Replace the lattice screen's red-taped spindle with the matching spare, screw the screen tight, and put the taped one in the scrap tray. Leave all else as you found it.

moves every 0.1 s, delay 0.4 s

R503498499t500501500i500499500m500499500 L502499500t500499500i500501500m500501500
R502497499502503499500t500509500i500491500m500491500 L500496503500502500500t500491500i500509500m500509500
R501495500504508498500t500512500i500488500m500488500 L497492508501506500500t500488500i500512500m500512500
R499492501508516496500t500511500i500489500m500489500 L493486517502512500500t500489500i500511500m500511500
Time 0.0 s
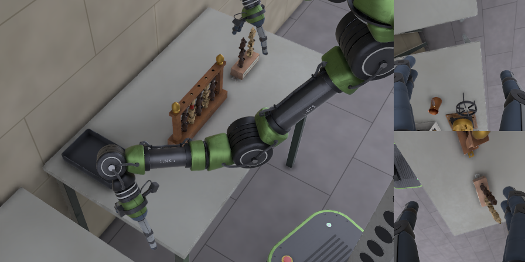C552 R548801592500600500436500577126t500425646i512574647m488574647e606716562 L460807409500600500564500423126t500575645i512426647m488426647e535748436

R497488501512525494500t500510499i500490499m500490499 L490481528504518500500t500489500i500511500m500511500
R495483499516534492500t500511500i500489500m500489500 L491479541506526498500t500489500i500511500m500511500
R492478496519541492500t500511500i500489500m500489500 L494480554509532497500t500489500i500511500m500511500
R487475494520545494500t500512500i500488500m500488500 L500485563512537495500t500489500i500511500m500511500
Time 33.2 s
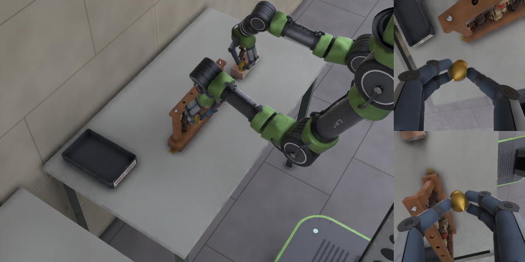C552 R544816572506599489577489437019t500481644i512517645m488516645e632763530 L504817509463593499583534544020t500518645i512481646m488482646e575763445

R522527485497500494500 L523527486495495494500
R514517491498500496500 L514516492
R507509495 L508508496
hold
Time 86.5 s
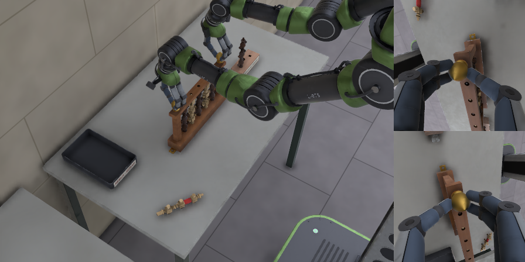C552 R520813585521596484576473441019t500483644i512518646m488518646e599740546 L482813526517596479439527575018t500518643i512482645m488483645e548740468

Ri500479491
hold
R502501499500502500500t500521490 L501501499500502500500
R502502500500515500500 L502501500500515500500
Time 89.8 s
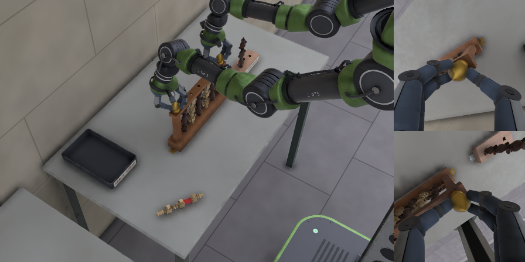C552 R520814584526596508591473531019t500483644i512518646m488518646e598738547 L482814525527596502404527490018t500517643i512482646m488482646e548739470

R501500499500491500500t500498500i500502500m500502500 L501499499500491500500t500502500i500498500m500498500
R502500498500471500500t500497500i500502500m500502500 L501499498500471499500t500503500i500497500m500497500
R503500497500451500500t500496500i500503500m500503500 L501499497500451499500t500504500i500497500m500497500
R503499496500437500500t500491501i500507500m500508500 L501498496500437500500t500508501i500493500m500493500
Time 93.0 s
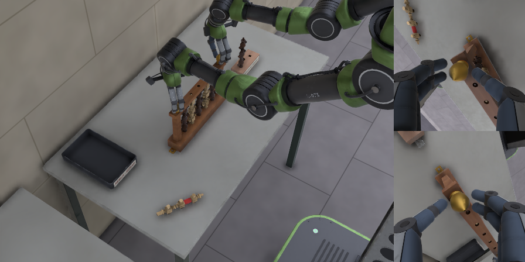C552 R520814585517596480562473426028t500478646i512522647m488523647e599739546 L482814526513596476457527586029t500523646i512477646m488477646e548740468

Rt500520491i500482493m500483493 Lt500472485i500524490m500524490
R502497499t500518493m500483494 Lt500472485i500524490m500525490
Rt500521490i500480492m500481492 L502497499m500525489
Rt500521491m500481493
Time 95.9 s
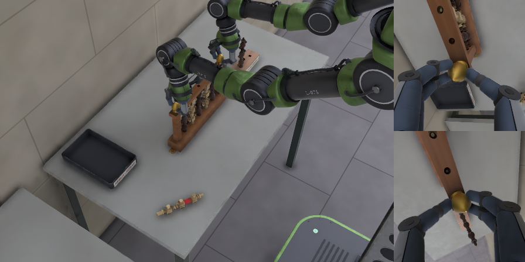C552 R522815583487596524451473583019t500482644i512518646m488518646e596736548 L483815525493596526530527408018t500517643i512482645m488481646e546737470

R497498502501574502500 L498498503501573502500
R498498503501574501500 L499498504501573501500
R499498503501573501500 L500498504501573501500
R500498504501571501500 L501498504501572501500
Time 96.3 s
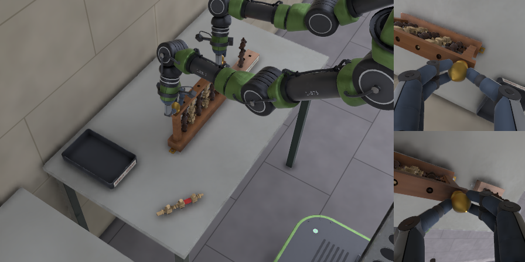C552 R521815583511596525533473590019t500482644i512518646m488518646e597737548 L482815525516596522447528420018t500517643i512482646m488481646e547738470

R501498503501563501500t500522491i500480492m500481492 L502498504501564501500
R501497503501552501500t500516493i500485494m500485494 L502498503501553501500t500479490i500519492m500519492
R501497502501534501500t500506498i500495498m500495498 L502498502501534501500t500493497i500507498m500507498
R501498501501515500500t500499500i500501500m500501500 L502498501501515500500t500501500i500499500m500499500
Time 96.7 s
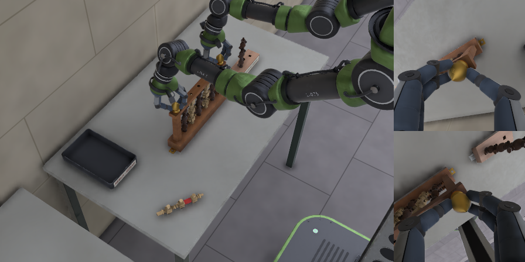C552 R520815584526596508591473530019t500482644i512518646m488518646e599739547 L482815525528596502404528490019t500517643i512482645m488481646e548740469

R501498499501491500500t500498500i500502500m500502500 L501498499501491500500t500502500i500498500m500498500
R502498498501470499500t500497500i500502500m500502500 L501498498501470500500t500502500i500497500m500497500
R502498497500450499500t500496500i500503500m500503500 L501499497501450500500t500503500i500496500m500496500
R503499496500437499500t500491501i500507500m500508500 L501499496500437500500t500508501i500492500m500494500
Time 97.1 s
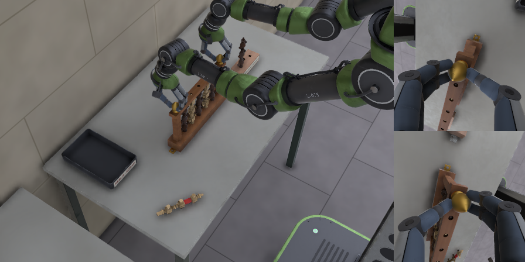C552 R520815584525596493593474475021t500482644i512520646m488519646e599740546 L482815526523596487415527545020t500518643i512481646m488481646e548740469

R503499496499430500500t500490501i500506500 L501499496500430500500t500509501m500494500
R503499496499427501500t500494501m500505500 L502498496499427500500t500507501
R503499497499426501500 L503499496499427501500t500503501
R504499497499426500500 L503499496499427501500m500499501
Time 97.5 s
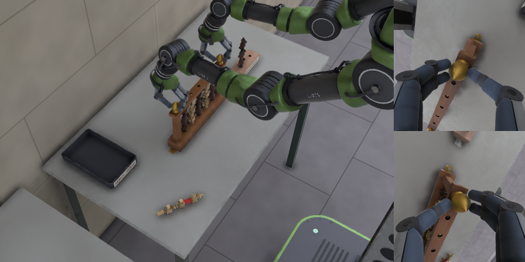C552 R520814584527596504595473512028t500478644i512523646m488522646e599739547 L482814526527596498404527510028t500522644i512477646m488477646e548740469

R504499497500427500500 L503499497500427501500i500500501
R504499498500427500500 L503498498500426500500
R505499498499427500500 L504498498500426500500
R505498499499427499500 L504498499500427499500
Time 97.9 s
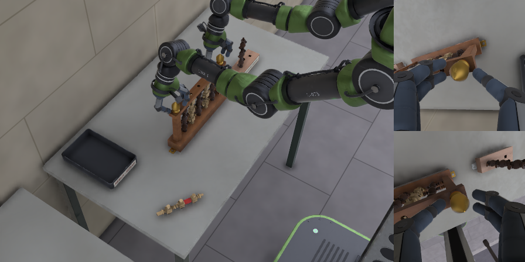C552 R521815584514596523551473582041t500470645i512528646m488528646e598738547 L482814525519596519432527432041t500530645i512471646m488472646e548739470

R504498500500427499500 L504499499500427499500
R503498501500427500500 L504499500500427499500
R503499501500427500500 L504499500499427499500
R504499502500427499500 L504499501500427499500
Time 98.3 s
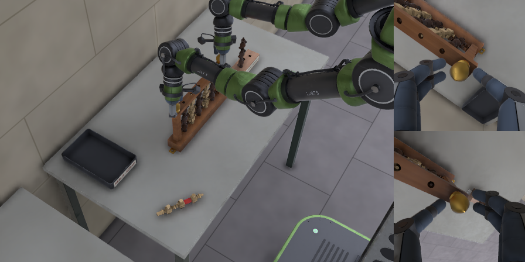C552 R521815584488596525459473587041t500470645i512528646m488528646e597737548 L483814525494596527521528406041t500530645i512471647m488472647e547738470

R503499502500426499500 L503498501500427500500
R502499502500426499500 L502498501500426500500
R501498501500426499500 L501498501500426500500
R501499501500427500500 L501499501501427499500
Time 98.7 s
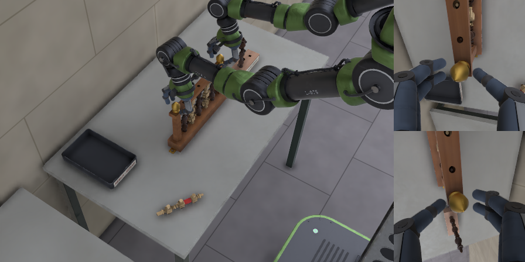C552 R521815584474596510410472533041t500470645i512528646m488528646e596736547 L483814526477596515581527448041t500530645i512471647m488472647e546737471

R500499501501427500500 L501499501501427499500
R500499501501427500500 L500499501501427500500
R499498500501427500500 L499499501500427500500
R499499500501427500500 L499499501500427500500
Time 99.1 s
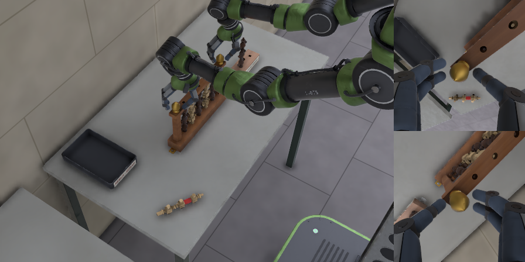C552 R521815585477596486418473450041t500470645i512528646m488528646e596737547 L483814526474596491591528530041t500530645i512471647m488472647e546738470

R498499499501427500500 L499499500501427500500
R498499499501428501500t500504500i500496500m500496500 L499499500501428501500t500496500i500505500m500505500
R499498499500436501500t500512500i500489500m500488500 L499499499501436501500t500488500i500513500m500512500
R500499499500448501500i500489500 L499499499501448501500t500488500
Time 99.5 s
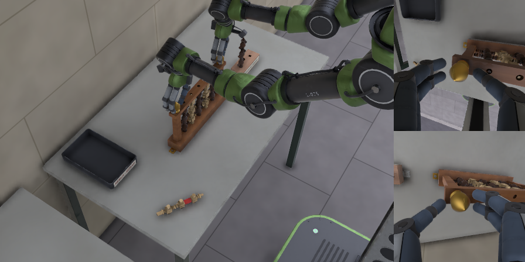C552 R521815585497596473487473405041t500470645i512528646m488528646e598738546 L483814526491596474534527590041t500530645i512471647m488472647e547739469

R500498499501467501500t500504499i500497499m500497499 L500499499501467500500t500492498i500507498m500507498
R501499499t500513495i500490497m500490497 Lt500482492i500514494m500515494
R501499500500495500500t500522489i500482493m500483493 L501499500500495500500i500514494m500516494
Rt500528485i500475490m500477490 Lt500480491i500517494m500518493
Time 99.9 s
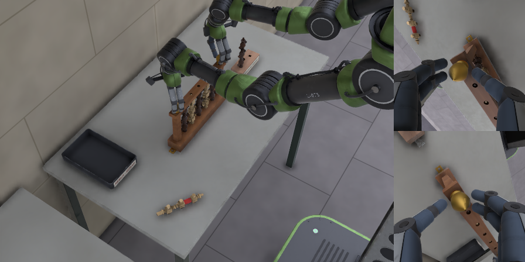C552 R520815585518596479562473426028t500477645i512522646m488522647e599739546 L482814526512596476456527586028t500523646i512478647m488478647e548740468

R502498500t500528485i500475489m500477490 L502497500t500477489i500520492m500522491
Ri500474489m500476490 Lt500476488i500521491m500523491
hold
R502498500500503500500 L502497500500503500500i500521491
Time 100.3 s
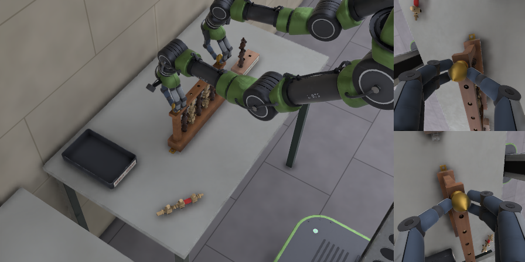C552 R520815585521596484576473441020t500483643i512520646m488518646e599739546 L482815526517596480439527575020t500518644i512482646m488481646e548740468

R503498500500515500500 L502497500500515500500
R503498501500531500500 L503497500500531500500
R504498501500549500500 L504497500500550500500
R505498500500561500500 L505497500500563500500
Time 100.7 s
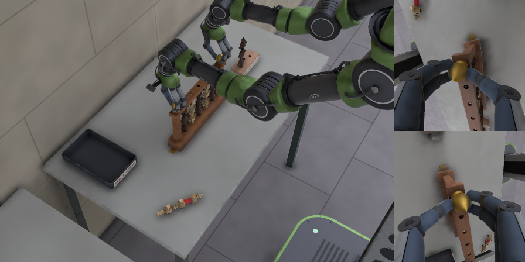C552 R520815585521596483576473441019t500483643i512519646m488518646e599739546 L482815526517596480439527575019t500518644i512482646m488482646e548741468

R506498500500568500500 L506498499500570500500
R506498499501571500500 L506498499500572500500
R506498498501572500500 L505497498500573500500
R505498497500572499500 L505497497501573500500
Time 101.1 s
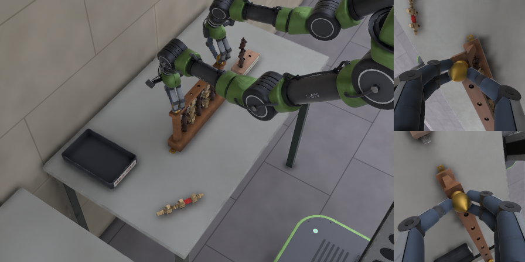C552 R520815585513596476546473416019t500483643i512519646m488518646e599739546 L482815526507596474475527593019t500518644i512483646m488482646e548740468

R504498497500572499500 L504497496501573500500
R504498496500572500500 L503498496500573500500
R503498495500572500500 L502498495499573500500
R502498495500572500500 L501497495499573500500
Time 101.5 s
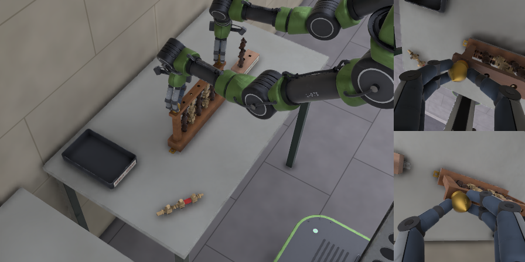C552 R521815585490596475466473410018t500483643i512519646m488518646e598739546 L483815526484596477555527579019t500518644i512483646m488482646e547739469

R501498495499572500500 L500497495499573500500
R500498495499572500500 L499498496500573500500
R499498495499572501500 L498498496500573500500
R498498496499572501500 L498498496499573500500
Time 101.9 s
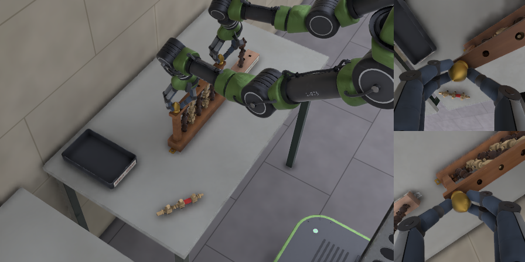C552 R522815585474596492409473468018t500483643i512519646m488518646e597737547 L484815526473596498596528507019t500518644i512483646m488482646e547738470

R497498496499572501500 L497498497499574501500
R496498497499572501500 L497498498499574501500
R496498498500572501500 L497498499500574501500
R496498499500573501500 L497497500500573501500
